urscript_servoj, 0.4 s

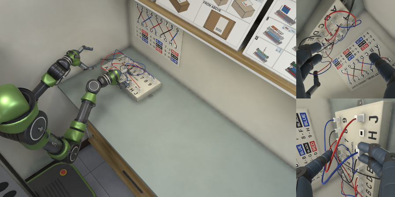R joints -31 11 100 116 36 57, 679 6 137, 80 -2 -60, -60 0 -80, 44, tips 0 -31 146, 12 30 147, -12 30 147. L joints -6 -10 131 132 38 75, 589 226 197, 88 -5 -47, 40 63 66, 86, tips 0 52 145, 12 -51 147, -12 -51 146. Torso joints 544. Base. Camera 59 -884 1218, 43 49 -76, 76 -66 0
servoj([-0.5486, 0.1922, 1.7520, 2.0192, 0.6309, 0.9911]) # right
rq_move(167) # right
set_thumb([0.000, -0.031, 0.146]) # right
set_index([0.012, 0.030, 0.147]) # right
set_middle([-0.012, 0.030, 0.147]) # right
servoj([-0.0989, -0.1745, 2.2937, 2.2970, 0.6579, 1.3127]) # left
rq_move(80) # left
set_thumb([0.000, 0.052, 0.145]) # left
set_index([0.012, -0.051, 0.147]) # left
set_middle([-0.012, -0.051, 0.146]) # left
set_torso([0.544])
set_base([0.000, 0.000, 0.0000])

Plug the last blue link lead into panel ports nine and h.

set_middle([-0.012, 0.029, 0.147]) # right
servoj([-0.1023, -0.1718, 2.2892, 2.2907, 0.6587, 1.3184]) # left
rq_move(81) # left
set_index([0.012, -0.052, 0.147]) # left
set_base([0.000, 0.000, 0.0001])
